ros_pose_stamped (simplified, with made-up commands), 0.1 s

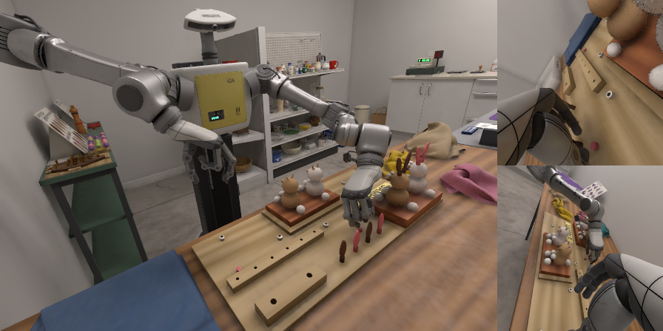R 537 -268 205, 0 0 -100, 49 87 0, 55, tips 13 15 134, 26 86 136, 7 86 136, -11 44 71. L 751 35 39, 35 -6 -93, -8 99 -9, 10, tips 17 -32 122, 18 -70 124, 7 -47 80, -11 -43 71. Base. Camera 1024 -452 441, -79 47 -39, 55 83 -9
right_pose: {position: {x: 0.5366, y: -0.2679, z: 0.2045}, orientation: {x: 0.256, y: 0.967, z: 0.000, w: 0.000}}
right_gripper: {position: 0.0548}
right_thumb: {thumb_x: 0.0128, thumb_y: 0.0153, thumb_z: 0.1343}
right_index: {index_x: 0.0255, index_y: 0.0861, index_z: 0.1357}
right_middle: {middle_x: 0.0068, middle_y: 0.0865, middle_z: 0.1359}
right_ring: {ring_x: -0.0108, ring_y: 0.0437, ring_z: 0.0711}
left_pose: {position: {x: 0.7515, y: 0.0355, z: 0.0392}, orientation: {x: -0.047, y: 0.982, z: -0.037, w: 0.177}}
left_gripper: {position: 0.0104}
left_thumb: {thumb_x: 0.0166, thumb_y: -0.0316, thumb_z: 0.1221}
left_index: {index_x: 0.0179, index_y: -0.0698, index_z: 0.1239}
left_middle: {middle_x: 0.0067, middle_y: -0.0468, middle_z: 0.0804}
left_ring: {ring_x: -0.0106, ring_y: -0.0433, ring_z: 0.0710}
base: {forward: 0.0000, left: 0.0000, turn_left: 0.000}

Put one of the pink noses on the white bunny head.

right_pose: {position: {x: 0.5358, y: -0.2670, z: 0.2045}, orientation: {x: 0.256, y: 0.967, z: 0.001, w: 0.000}}
right_gripper: {position: 0.0549}
right_thumb: {thumb_x: 0.0126, thumb_y: 0.0148, thumb_z: 0.1343}
right_index: {index_x: 0.0255, index_y: 0.0858, index_z: 0.1357}
right_middle: {middle_x: 0.0068, middle_y: 0.0861, middle_z: 0.1359}
right_ring: {ring_x: -0.0108, ring_y: 0.0437, ring_z: 0.0712}
left_pose: {position: {x: 0.7515, y: 0.0360, z: 0.0392}, orientation: {x: -0.047, y: 0.982, z: -0.038, w: 0.177}}
left_thumb: {thumb_x: 0.0169, thumb_y: -0.0312, thumb_z: 0.1221}
left_index: {index_x: 0.0179, index_y: -0.0695, index_z: 0.1239}
left_middle: {middle_x: 0.0072, middle_y: -0.0474, middle_z: 0.0801}
left_ring: {ring_x: -0.0106, ring_y: -0.0433, ring_z: 0.0708}
base: {forward: -0.0001, left: 0.0000, turn_left: 0.000}
